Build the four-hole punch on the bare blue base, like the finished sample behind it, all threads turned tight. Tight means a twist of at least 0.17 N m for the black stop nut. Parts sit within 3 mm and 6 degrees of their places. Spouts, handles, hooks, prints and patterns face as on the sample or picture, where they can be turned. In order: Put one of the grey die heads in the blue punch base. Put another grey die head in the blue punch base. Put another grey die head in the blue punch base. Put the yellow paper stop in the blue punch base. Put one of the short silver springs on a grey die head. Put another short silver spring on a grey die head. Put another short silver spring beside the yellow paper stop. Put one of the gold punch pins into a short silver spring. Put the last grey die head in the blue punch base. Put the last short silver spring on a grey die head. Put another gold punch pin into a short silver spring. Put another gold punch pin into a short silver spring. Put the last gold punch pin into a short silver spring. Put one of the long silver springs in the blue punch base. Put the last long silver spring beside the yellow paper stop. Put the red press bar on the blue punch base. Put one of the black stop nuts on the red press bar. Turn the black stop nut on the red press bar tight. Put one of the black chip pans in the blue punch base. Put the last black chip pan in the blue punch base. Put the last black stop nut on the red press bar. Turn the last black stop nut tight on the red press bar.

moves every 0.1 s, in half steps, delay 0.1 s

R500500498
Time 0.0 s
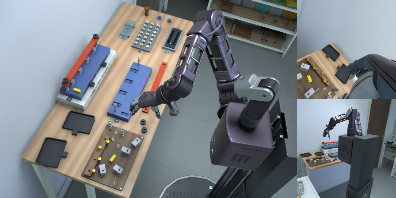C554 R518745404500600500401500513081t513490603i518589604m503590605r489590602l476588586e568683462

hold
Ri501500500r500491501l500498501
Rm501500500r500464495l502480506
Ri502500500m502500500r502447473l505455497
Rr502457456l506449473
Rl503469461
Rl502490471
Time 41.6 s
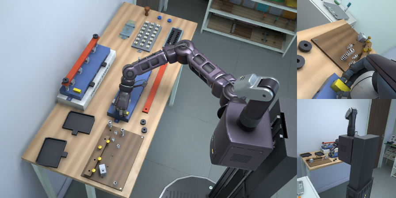C554 R497817454500600498474498403012t512526605i520552605m505551605r491535547l482535543e561752494

Rt500495500i500506500m500506500r500500503l500500502
Rt500497500i500503500r500499503l500499503
Rr500499506l501498505
R502492498
R502476498l500500502e500482502
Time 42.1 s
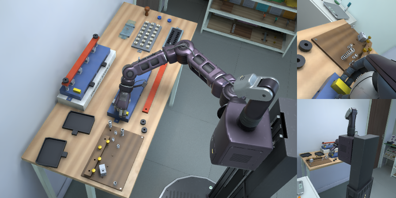C554 R497817454500600498474498403023t512521605i520557605m505557605r492534553l482533547e561752494

R501464486502502500500r500500502l500500501
R495462459502510500500l500500501
R492470430502516500500
R488478408500520500500
R488488398500522500500
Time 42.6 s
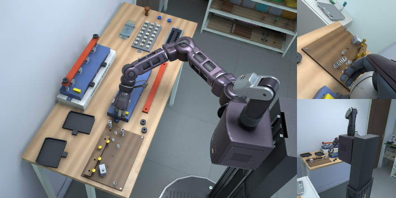C554 R496809444500600499466499406023t512521605i520557605m505557605r492534555l482533549e558746492

R488496394500524500500
R490502399500524500500
R489510405500524500500e448458450
R490514419500520500500
R494512442500514500500
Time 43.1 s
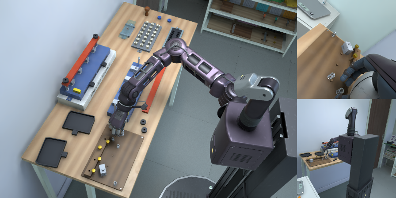C554 R493810419500600500448500415023t512521605i520557605m505557605r492534555l482533550e545738481

R498508463500508500500
R501504484
hold
hold
R503512496
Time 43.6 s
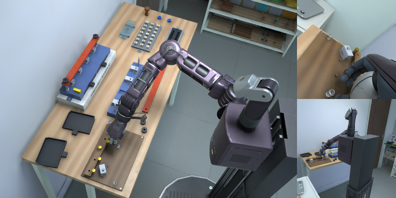C554 R492812413500600500444500417023t512521605i520557605m505557605r492534555l482533550e543737477

R501526496502502502500
R501536496
R503540496500500500500
R502534498e500532502
R502524498e500528502
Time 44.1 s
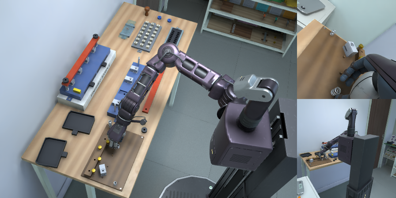C554 R492820412500600500443500418023t512521605i520557605m505557605r492534555l482533550e541743476

Re502514502
hold
R500500498
hold
R502500498
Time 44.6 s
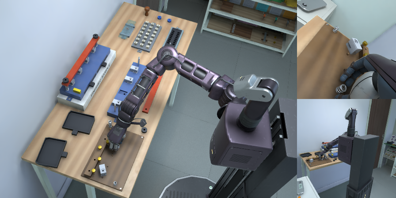C554 R492822412500600500444500417023t512521605i520557605m505557605r492534555l482533550e541744476

Rt500506500i500495500m500495500
hold
Rt500506500i500495500m500495500
Rt500505500i500495500m500494500
Rt500505500i500495500m500495500
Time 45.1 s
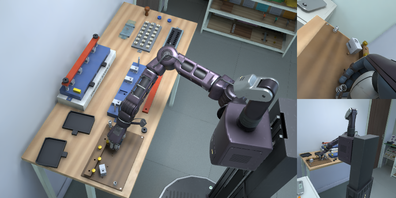C554 R492822412500600500444500417012t512527605i520552605m505552606r492534555l482533550e541744476

Rt500505500i500495500m500494500
Rt500501500i500499500m500494500
Rt501505498i499498499m500498499
Rt501510496i499496498m500498497r500500498l500500499
Rt501511496l501500498
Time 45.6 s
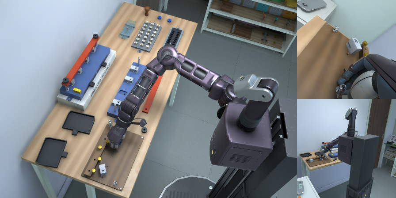C554 R492822412500600500444500417006t512529605i520549606m505547606r492534555l482533550e541744476

R500490498t501509497i499495498m500497498r500500497
R500470498l501500498
R504452511500502502500i499494498r500500498l500500498
R508442536497506504500m500496498r500500498l500500498
R513444565493510505500r500500498l500500498
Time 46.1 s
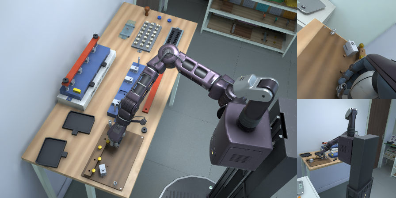C554 R492815414499600500443499418005t512531604i521549605m505548605r492533552l482533546e545740480

R517452586491514504500t502509497i498494498r500500498
R518466601493516507500t502510497i498493498m500495498r500500498l500501498e581498567
R520484603493516507500t502511497r500501498e583506560
R520494605492514509500t502511496e582516551
R519498607492516509500r500501499l500501499
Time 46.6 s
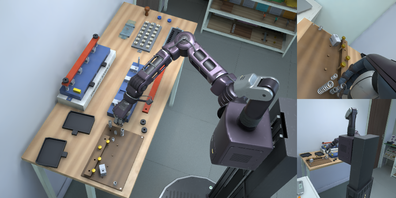C554 R496806438493600493433490426005t512531604i520549606m505547605r492534549l482534544e566740497

R517496607494516509500r500501499
R519498607494516509500
R519498607494516509500
R519498607492516509500
R517498607492516509500i498492497r499501499
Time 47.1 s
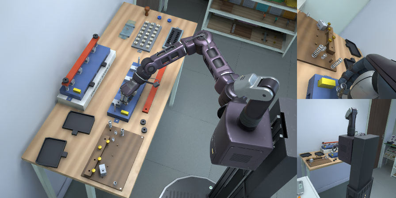C554 R501806467483598488424480438004t513531604i520549606m506547605r492535548l482535543e586747505

R517498607494516509500
R517498607494516509500
R518498605492518509500
R517498607492518509500
R518500605494516509500
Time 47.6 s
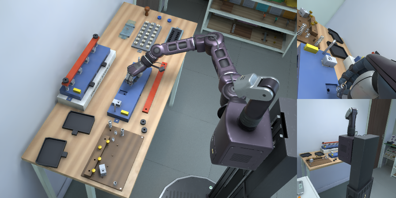C554 R505805495474595484418469452004t513531604i520549606m505547605r491536547l482535543e596749506

R517504600496514509500
R514506592498514510500
R513506577499512508500
R510504557499510506500
R508502534499506504500
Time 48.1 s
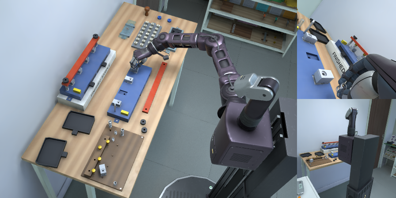C554 R508806519464592485416461463004t513531604i520549606m505547605r491536547l482535543e596752506

R503502515
R502500502
hold
hold
hold
hold
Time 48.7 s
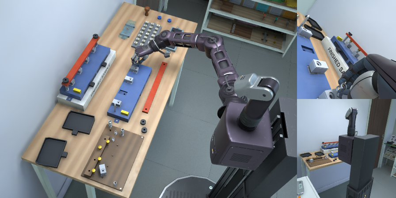C554 R509807523463592485415460465004t513531604i520549606m505547605r491536547l482535543e595753505

R498498498
R496498497
hold
R499498496
R501498496
hold
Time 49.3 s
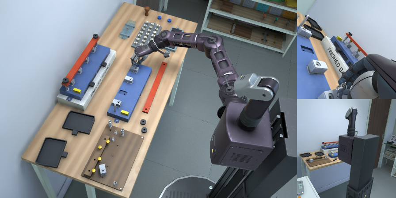C554 R508807523463592485415460465004t513531604i520549606m505547605r491536547l482535543e595753505

hold
R505508497
R511518498
R511518498
R506512499
R504506499
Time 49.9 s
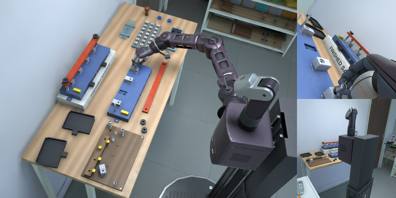C554 R510810523463592485415460465004t513531604i520549606m505547605r491536547l482535543e596755505

R506502499502500498500
R504498499503500492500
R501498496507500483500
R495498495511500473500
R491500494514500468500
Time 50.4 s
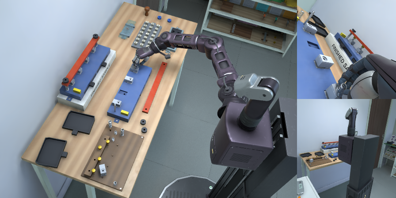C554 R511810523470595488413468463005t513531604i520549606m505547605r491536547l482535543e595754505

R489500492514500466500
R489500492514500468500
R493500495510500477500
hold
hold
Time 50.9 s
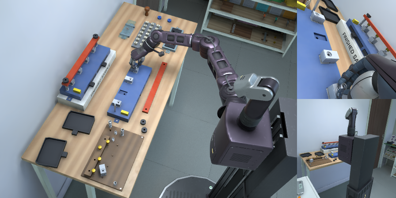C554 R509811522495600498408494461004t513531604i520549605m505547605r491536547l482535543e589753505

hold
Rt501510497
Rt501506498i499495498m500497499
Rt500501500i500499500m500499500
Rt500499500i500502500m500502500
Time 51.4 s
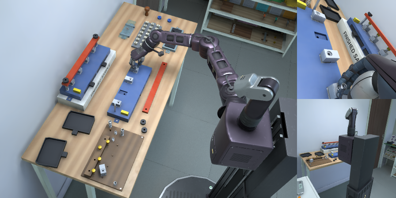C554 R509811522495600499408495461005t512530604i520549605m506547605r491536547l482535543e589753505

Rt500497500i500504500m500504500
Rt500493500i500508500m500509500r500499501l500500501
Rt500492500i500508500m500509500r501498503l500500502
Rt500495500i500504500m500505500r500499505l500499503
Rl501498505
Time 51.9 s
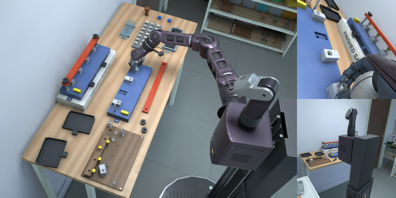C554 R509811522495600499408494461021t512523604i520557606m506557605r492534549l481535544e589753505

R500490498i500499500r500500502
R500474498r500500502l500500502
R499464486500496500500l500500502
R493470458502486500500r500500502
R488482433504476503500r500500502
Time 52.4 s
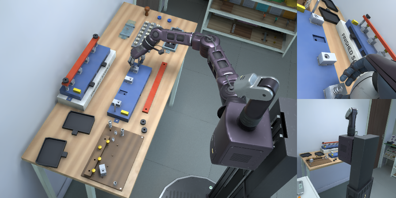C554 R509806521495600499409494459022t512522604i520557606m506557605r491534553l482533549e590751505

R481494411504468503500
R479502401504464503500r500500501
R478504396504464503500
R478504396504464503500
R480502399504462501500
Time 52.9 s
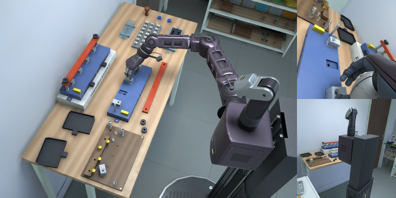C554 R504805497492600501425494435022t512522604i520557606m506557605r491534555l482533550e587753504

R480502397504462501500
R480502397504462503500
R480504399504464503500e454508486
R480504405504464503500
R480504407506464503500
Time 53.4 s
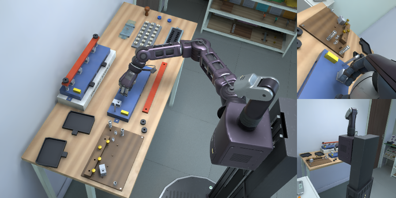C554 R498807471490600502451497413022t512522604i520557606m506557605r491534555l482533550e575756501

R482502405504466503500
R481502403502466502500
R481504401501466504500
R480506399503464505500e438508460
R481506401503464505500e439506457
